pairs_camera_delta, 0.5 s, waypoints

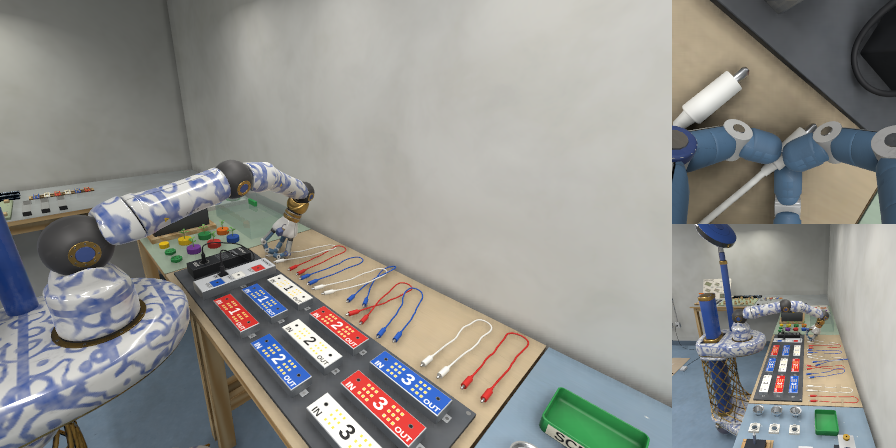R -224 113 1143, -45 87 17, -72 -47 51, 6, tips 0 -11 131, 7 4 126, -11 10 131. Base. Camera 538, 1 -93 -37

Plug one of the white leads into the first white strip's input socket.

position x=-1 y=-9 z=-4 rotation rx=-0.1 ry=-0.5 rz=+0.4 grip=-6 thumb thumb_x=+0 thumb_y=+3 thumb_z=-2 index index_x=+1 index_y=+1 index_z=+3 middle middle_x=+6 middle_y=-7 middle_z=-5 | base forward=+0 left=+0 turn_left=+0.0
